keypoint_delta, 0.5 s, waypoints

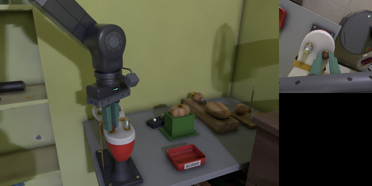R -80 285 518, 0 100 0, -64 0 -77, 14. Camera 479, 0 35 94, 100 1 0

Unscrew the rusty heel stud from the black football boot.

R499499501470501498532501501
